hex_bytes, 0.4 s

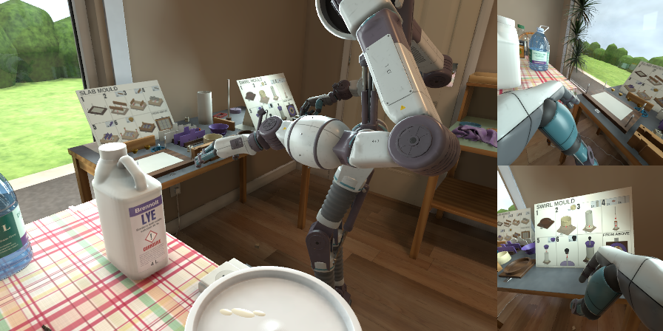R 321 478 1781, -49 77 -42, -69 -4 73, 25, tips 21 27 153, 23 90 155, 8 54 93. L -105 443 1092, -39 69 62, 88 8 46, 119, tips 21 14 152, 30 -130 154, 6 -130 154. Base. Camera 1304, 0 40 92, 100 -1 0

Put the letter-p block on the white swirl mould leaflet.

604532B10780802815CB2800800800800800800800800800800800800800800800000800800800800800800800800800800800800
